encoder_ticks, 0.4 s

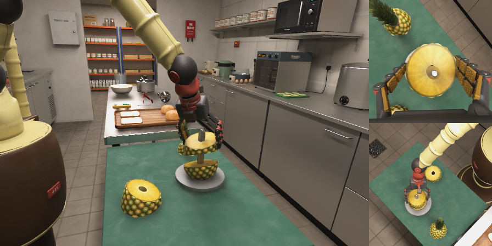R joints -3 28 18 94 -139 -32 -108, 693 127 990, 23 35 -91, 95 -26 14, 111. Torso joints 277. Camera 694 -578 1299, -9 94 -33, 99 10 2
2019,2367,2251,3115,467,1689,824,111,277

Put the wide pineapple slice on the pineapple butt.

2018,2393,2283,3100,524,1729,756,106,277
